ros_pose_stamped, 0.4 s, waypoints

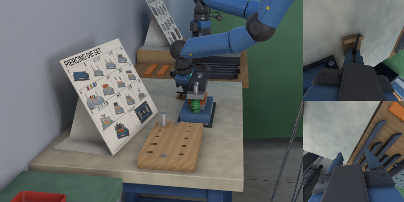R 601 -240 156, 0 0 -100, 78 -62 0, 70. L 538 42 23, 1 -50 -86, -5 -86 50, 12. Base. Camera -98 1700 513, 42 -86 -28, -90 -44 -1
right_pose: {position: {x: 0.6006, y: -0.2405, z: 0.1564}, orientation: {x: -0.900, y: -0.435, z: -0.001, w: 0.002}}
right_gripper: {position: 0.0700}
left_pose: {position: {x: 0.5383, y: 0.0422, z: 0.0230}, orientation: {x: 0.965, y: -0.022, z: 0.009, w: 0.261}}
left_gripper: {position: 0.0125}
base: {forward: 0.0000, left: 0.0000, turn_left: 0.000}

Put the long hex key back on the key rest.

right_pose: {position: {x: 0.6003, y: -0.2405, z: 0.1567}, orientation: {x: -0.900, y: -0.435, z: -0.001, w: 0.002}}
left_pose: {position: {x: 0.5381, y: 0.0436, z: 0.0253}, orientation: {x: 0.966, y: -0.021, z: 0.008, w: 0.259}}
left_gripper: {position: 0.0126}
base: {forward: 0.0000, left: -0.0001, turn_left: 0.000}
